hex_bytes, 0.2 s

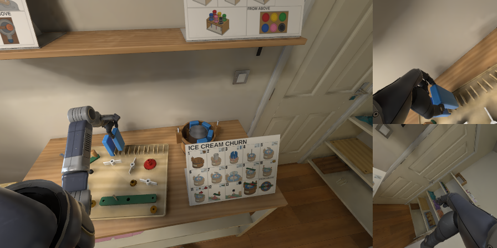R 475 317 119, 39 91 16, 53 -36 77, 96, tips 15 -12 123, 21 106 124, 4 106 125, -13 107 122, -28 104 102. L -371 560 524, 0 100 0, 6 0 -100, 31, tips 15 -14 124, 16 -77 126, 6 -43 66, -10 -40 58, -21 -40 53. Base. Camera 1597, 0 69 72, 100 0 0

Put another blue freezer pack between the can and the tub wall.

80080080080080080000080080080080080080080080080080080080080080080098B78668F8037FD86FD548008008008008008008008007ED8008008007FE7FA7F2800800800
